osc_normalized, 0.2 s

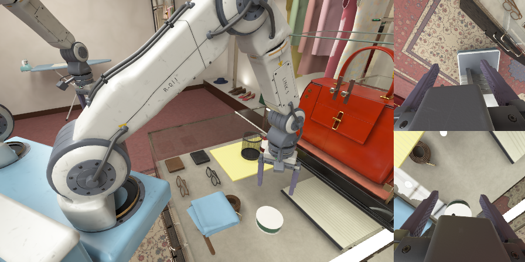R 608 -480 1000, 5 -4 -100, -10 -99 4, 80. L 609 221 1133, 0 0 -100, 0 -100 0, 80. Camera 118 -447 1469, 78 36 -51, 39 -92 -4

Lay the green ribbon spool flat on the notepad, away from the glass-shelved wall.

[-0.263, 0.017, -0.024, 0.033, 0.023, 0.014, -1.00, 0.000, 0.000, 0.000, 0.000, 0.000, 0.000, -1.00]
